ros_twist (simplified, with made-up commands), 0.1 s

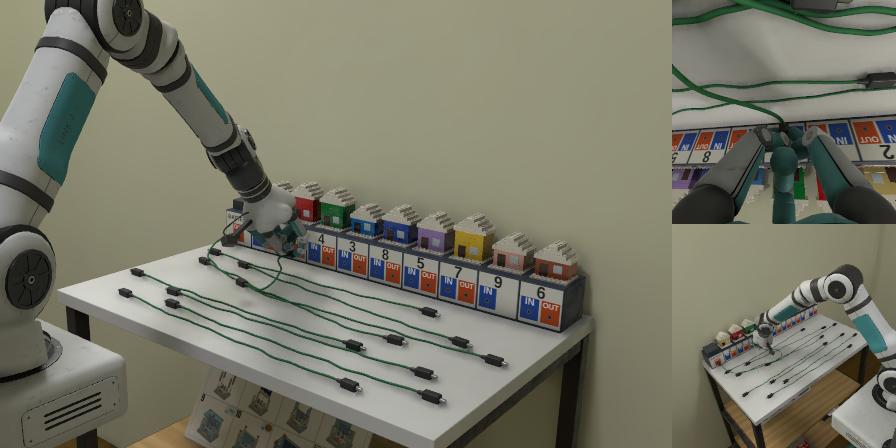R 723 127 52, 53 -10 -84, 77 46 44, 16, tips 0 13 127, -13 11 111, 9 6 142, 14 -19 84, -9 -6 143. Base. Camera -357 -831 504, 76 60 -27, 62 -78 2

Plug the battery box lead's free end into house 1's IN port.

twist: {linear: {x: 0.044, y: 0.213, z: -0.042}, angular: {x: 0.07, y: 0.01, z: 0.43}}
gripper: {position: 0.022}
thumb: {thumb_x: 0.000, thumb_y: 0.000, thumb_z: 0.000}
index: {index_x: 0.000, index_y: 0.000, index_z: 0.000}
middle: {middle_x: 0.000, middle_y: 0.000, middle_z: 0.000}
ring: {ring_x: 0.000, ring_y: 0.000, ring_z: 0.000}
little: {little_x: 0.000, little_y: 0.000, little_z: 0.000}
cmd_vel: {linear: {x: 0.000, y: 0.000}, angular: {z: 0.00}}
